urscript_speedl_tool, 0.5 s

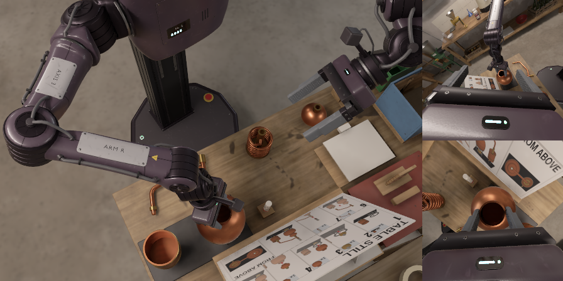R 17 1052 229, 29 95 -9, -29 0 -96, 58. L 166 691 335, -77 53 -36, -9 47 88, 110. Base. Camera 2022, -1 93 38, 100 1 0

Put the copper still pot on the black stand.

speedl(in_tool([-0.008, 0.000, 0.027, 0.00, 0.00, 0.00]), a=5) # right
rq_move(144) # right
speedl(in_tool([0.000, 0.000, 0.000, 0.00, 0.00, 0.00]), a=5) # left
rq_move(0) # left
set_base([0.000, 0.000, 0.000])
